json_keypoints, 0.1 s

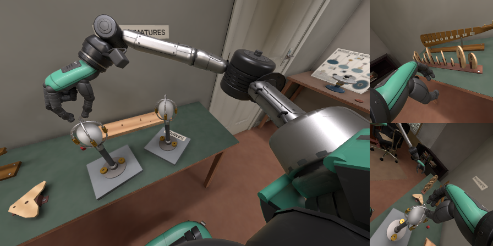R 475 92 318, -4 24 -97, -20 95 24, 14, tips 15 32 124, 23 61 126, 6 61 125, -10 40 66, -21 39 59. L 280 577 102, 40 -3 -92, -67 -69 -27, 35, tips 15 -22 124, 24 -72 125, 6 -72 126, -10 -40 66, -22 -39 60. Base. Head -27 38. Camera 128 -39 545, 62 -36 -70, -45 -89 5
{"right": {"points": [480.8, 63.2, 434.6, 478.8, 75.7, 314.0, 472.0, 108.0, 322.3], "thumb": [14.8, 32.2, 124.4], "index": [23.3, 61.3, 125.6], "middle": [6.4, 61.0, 125.3], "ring": [-10.1, 40.4, 65.7], "little": [-21.2, 39.4, 59.2]}, "left": {"points": [232.8, 580.9, 211.9, 261.9, 558.3, 94.5, 298.6, 596.1, 109.0], "thumb": [15.4, -22.0, 123.9], "index": [24.0, -71.6, 125.4], "middle": [6.1, -71.7, 125.6], "ring": [-10.0, -40.0, 65.8], "little": [-21.5, -38.9, 59.7]}, "base": [0.0, 0.0, 0.000], "head": [-0.473, 0.664]}

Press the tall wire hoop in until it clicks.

{"right": {"points": [481.0, 63.3, 433.7, 477.9, 80.6, 314.4, 473.2, 103.3, 320.2], "thumb": [14.8, 36.6, 124.4], "index": [23.3, 55.4, 125.6], "middle": [6.4, 55.8, 125.3], "little": [-20.9, 39.5, 59.4]}, "left": {"points": [232.8, 580.7, 212.0, 261.9, 558.2, 94.5, 298.6, 595.9, 109.1], "thumb": [15.4, -21.6, 124.0], "index": [24.0, -71.7, 125.3], "ring": [-9.9, -40.1, 65.8], "little": [-21.0, -38.9, 59.2]}, "base": [0.0, 0.1, 0.000]}
